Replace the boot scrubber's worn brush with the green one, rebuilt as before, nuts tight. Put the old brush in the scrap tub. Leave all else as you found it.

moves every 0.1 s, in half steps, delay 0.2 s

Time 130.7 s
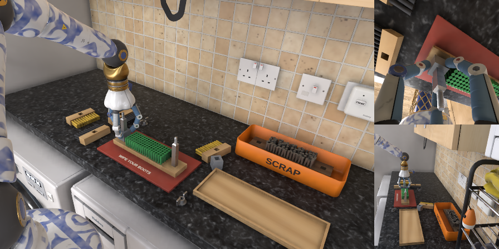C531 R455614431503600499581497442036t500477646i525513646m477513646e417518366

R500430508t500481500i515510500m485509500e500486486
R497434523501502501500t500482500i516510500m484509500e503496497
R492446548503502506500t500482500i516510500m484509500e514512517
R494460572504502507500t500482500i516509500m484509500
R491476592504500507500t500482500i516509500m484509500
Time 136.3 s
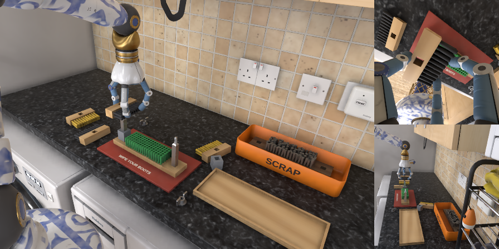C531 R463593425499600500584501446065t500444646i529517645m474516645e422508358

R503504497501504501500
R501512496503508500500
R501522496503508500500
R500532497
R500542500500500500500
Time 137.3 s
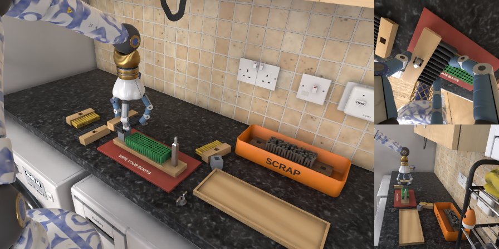C531 R463607425499600501582502443065t500444646i530517645m474516645e422512362

hold
hold
R500500497
hold
Rt499511500i500496500m502495499
R500502500t500504500i500498500m500498500
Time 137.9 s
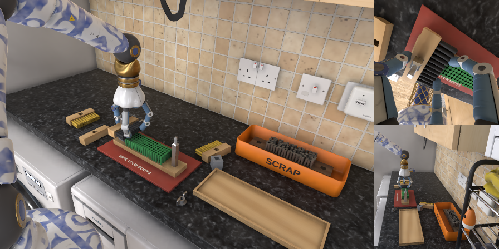C531 R463610425499600502582502443065t500443646i530516646m475516645e422513363

Rt500499500i501500500m499500500
Rt500499500i501500500m498500500
R499498499t500499500i502501500m497501500
R494482503t500498500i503501500m497501500
R487466510t500495500i507504500m492503500
R468464524501500501500t500491500i518511500m481509501
R448470539t500489500i523513500m474514501
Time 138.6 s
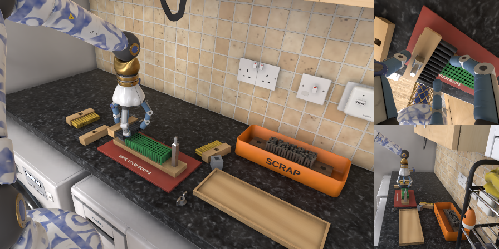C531 R461606426499600502582502443078t500437646i535520646m468519645e421512362

R434482550500502503500t500486501i521513501m476514501
R424494558501502504500t500489500i514509500m483510500e472528520
R419506563504502504500t500495500
R416510563504502504500t500501500
R417512562503502506500t500503500
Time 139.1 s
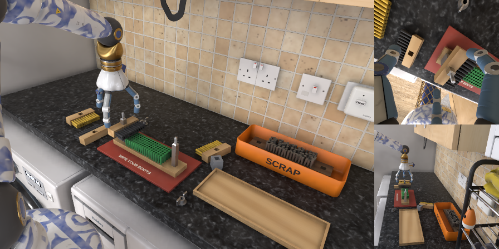C531 R441604440497600503581504442129t500422647i560535646m439535647e415517365

R417512565503502506500t500504500i501500500
R419518563504502504500t500504500
R422524560504502504500t500504500
R433536552
R445546542503502503500
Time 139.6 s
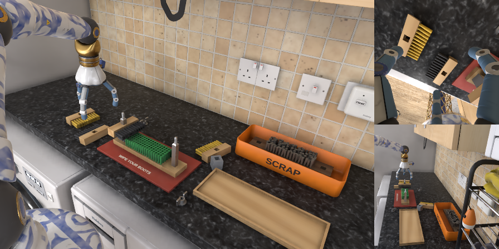C531 R419609456494600505580508440126t500428647i561535646m439536647e411530373

R465546527
R487538513
R499522504
hold
hold
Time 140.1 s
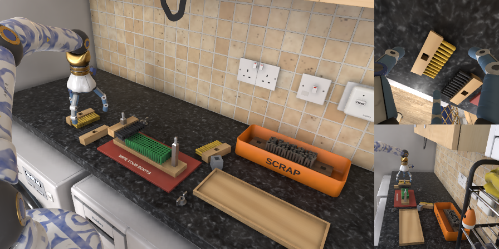C531 R413618461493600505579509440126t500429647i561535646m439536647e410539378

hold
R500516497t500505500i495497500m504497500
R501530496500500503500t500510500i490494500m509494500e492512503
R503532497t500511500i489494500m510494500e493514504
R503524500t500508500i489494500m510494500e499510504
R501514499t500505500i489494500m510494500
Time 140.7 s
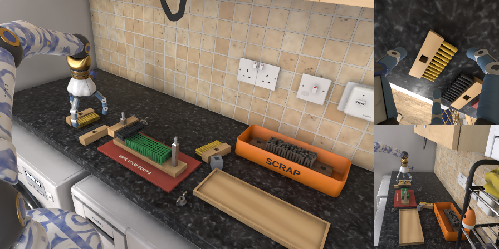C531 R413622461491599505579510440111t500436647i555531646m445532647e409541379

R501508499t500504500i489494500m510494500
R500504500t500506500i489494500m510494500
Rt500508500i490494500m510494500
Rt500509500i490494500m511494500
Rt500497500i501500500m511494500
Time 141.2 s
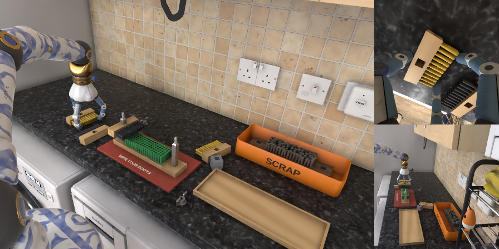C531 R413626461491599506579510440078t500446647i537522646m461522647e409542379

Rm511493500
Rt500503499i497497499m500498499
Rt500512499i490494498m501497498
Rt500516499i486491497m505495497
Rt500516499i488489497m509493497
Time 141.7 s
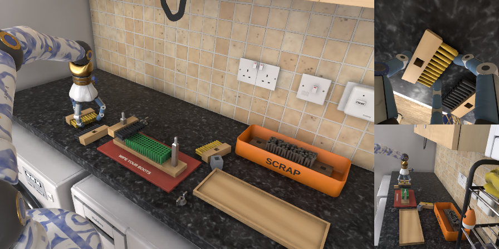C531 R413626461491599506579510440071t500446646i534521646m469519646e409542379

Ri493489497m508492497
R500494500t500513499i496489498m506490497
R501478499m504490498
R506458494
R522440483499500499500i497489498m503489498
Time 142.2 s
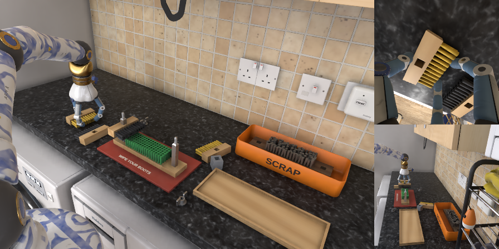C531 R413625461491599506579510440065t500447646i528520646m473519645e409541379

R541430470
R557432458499498499500
R567440448499496496500i498489498m502490498
R576446442497496494500
R580450438496496496500i499489498m501489498
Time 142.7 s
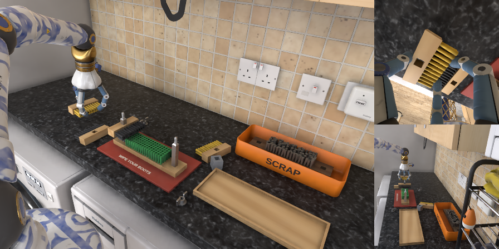C531 R423609454492600505580509440065t500446646i529519646m472518645e411526372

R583452438496496496500e519454466
R584452439496496496500e519458466
R581454440496496496500
R583458438
R578472442499498496500
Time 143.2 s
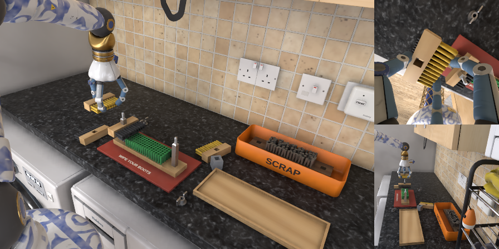C531 R447594437496600503582505444065t500445646i529518645m472517645e417513362

R569486450497496494500
R546504464
R527518481
R510514493
hold
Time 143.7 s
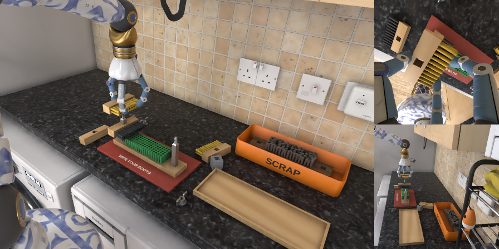C531 R462592426499600502584502445065t500445646i529518645m472517645e423507357

R500500500
hold
hold
hold
R500506497501504501500
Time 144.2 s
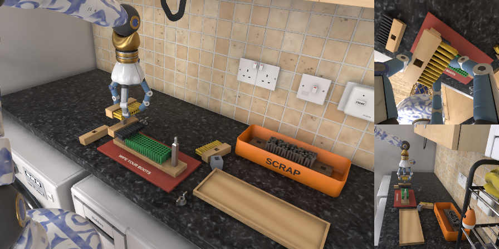C531 R463593425499600502584502445065t500445646i529518645m472517645e423508357

R500514497501506501500
R500522497
R500530497
R501534499
R500534500
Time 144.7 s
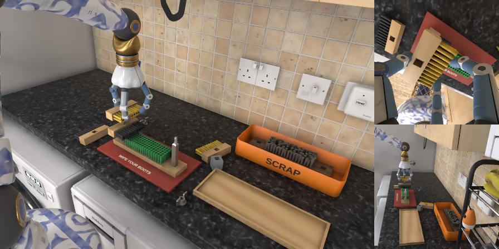C531 R463598425498600502582503443065t500445646i529518645m472517645e422508358

R500528500
R499522499
R500512497
hold
hold
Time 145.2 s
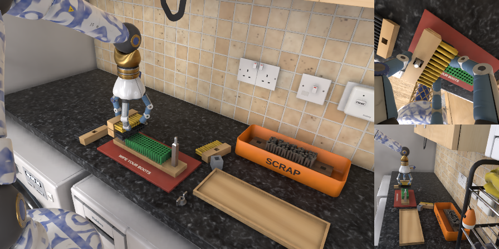C531 R463604425498600502582503443065t500444646i529517645m472517645e422510360

R499502499t500512499i498495499m502495499
Rt500504500i500498500m500498500
Rt500499500i501500500m499500500
R499498499t500499500i501500500m498500500
R500482500t500498500i502500500m497500500
R500466506t500498500i502501500m497501500e496496496
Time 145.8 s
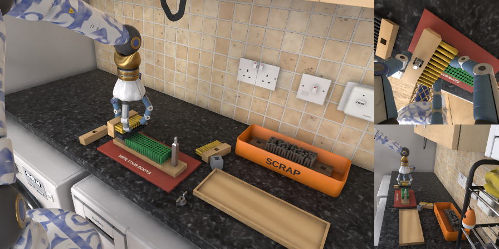C531 R463605425498600502582503443067t500443646i530518646m473518645e422510360

R503456523t500495500i507503500m493503500e499506507
R503458545t500491500i517509501m483509501
R507468568499502499500t500489500i520511501m478512501
R510482585t500494501
R511498595t500499500i508505500
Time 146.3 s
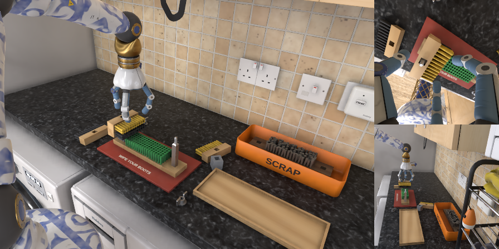C531 R463596432499600502582502443091t500434646i542524647m460524646e424514364

R511508597499500499500t500503500
R510520596t500504500
R507534588t500504500
R505548564t500504500
R505560541501502499500t500504500
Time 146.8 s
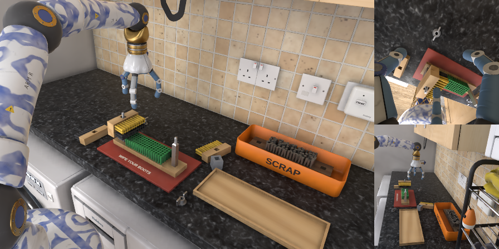C531 R466598458500600499582500442109t500434647i553531647m447531646e437537382

R503570520
R502572507
R499558501
R500542500
R503522500
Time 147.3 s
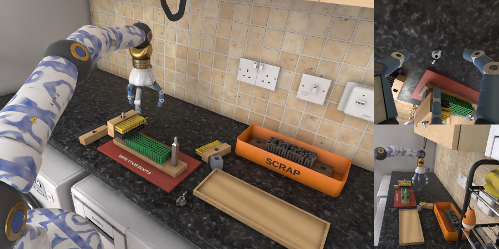C531 R466616463500600499581499441107t500438647i553531647m447531646e440548387

hold
R500498500
hold
hold
hold
R500500500500500503500t500505500i496497500m505497500
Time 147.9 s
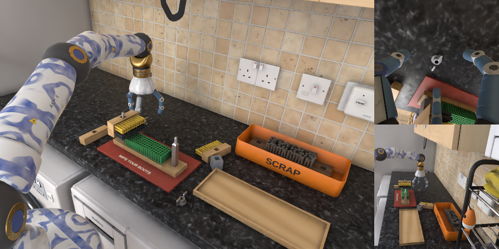C531 R466619464500600500581500442107t500438647i553531647m447531646e439549387

R500502500t500511500i491495500m510494500
R501504501t500511500i490494500m511493500
R500504500t500508500i490494500m511494500
Rt500504500i490494500m511494500
R500502500t500504500i490494500m510494500
R500502500t500507500i490494500m510494500
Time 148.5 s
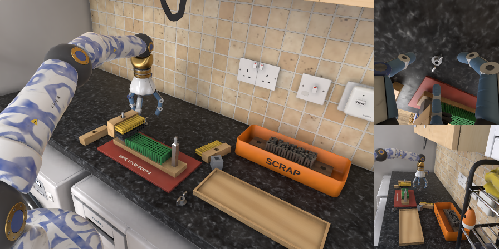C531 R466619464499600500581501441080t500450647i542524647m460523646e440549387

R500506500t500511500i489494500m510494500
R500512500t500512500i489494500m510494500
R500520500t500512500i489494500m510494500
R501524499t500512500i489493500m510494500
R501522499t500512500i489493500m510494500
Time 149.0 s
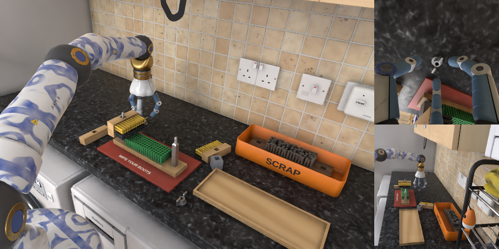C531 R466621464499600500581501442047t500464647i526515647m475515646e440550387

R500516500t500512500i488493499m510494500
R500508500t500512500i494497499m505497500
Rt500512500i495497500m505497500
Rt500502499i495497498m504498498
Rt500503497i491494495m508495495
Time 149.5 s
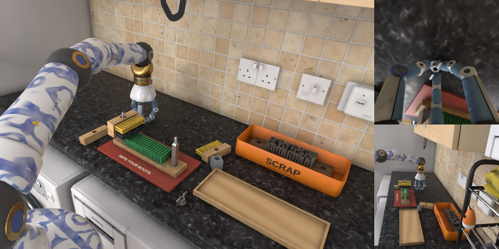C531 R466626464499600500581501441015t500483647i512507647m487507647e440552388

R500502500t500506495i488492492m512492493
Ri490494494m510494495
hold
Rm509495495
hold
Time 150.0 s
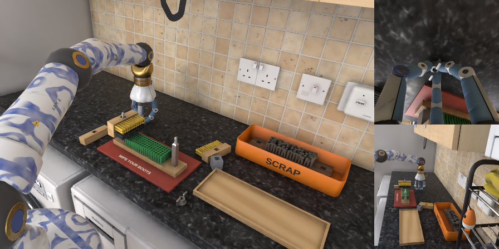C531 R466626464499600500581501441011t500483646i510505646m490506646e440552388

R500494500
R500478500
R501460499
R500440497
R499426496
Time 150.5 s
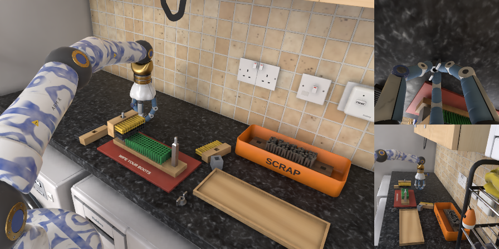C531 R467622464499600500581501442011t500483646i510505646m490506646e440550387

R496420487e490462487
R493424473i491494495m508494495e474448481
R484432451
R479440430
R473450413
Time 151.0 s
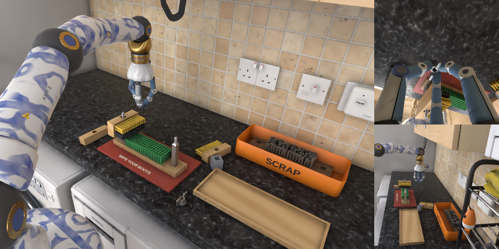C531 R465602458499600500581501442011t500483646i510505646m490506646e435536382

R473460404
R473472407
R476482415497498500500
R482498438
R488508463
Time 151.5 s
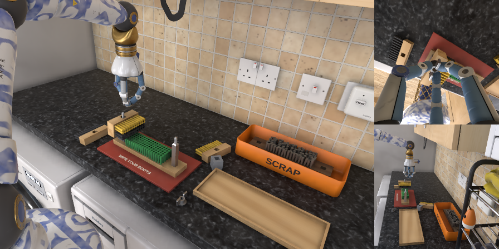C531 R458592435499600501581501442011t500482646i510505646m490506646e422513363

R496510485
R500504494
hold
Rm508493495
hold
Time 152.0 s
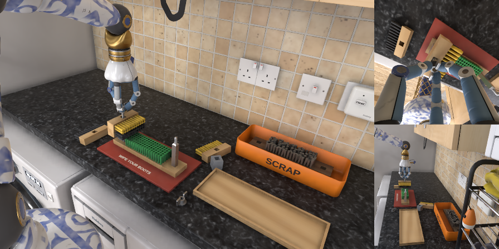C531 R457594430499600500582500442011t500482646i510505646m490506646e420510360

R500504500501500499500
R499510499503500497500e487502499
R497514500
R500518500
R500518500i492494495m508494495
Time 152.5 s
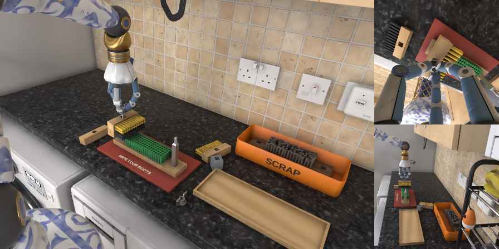C531 R457596430501600501582500442011t500482646i509505646m489505646e419511360

R500514500
hold
R500502497
hold
hold
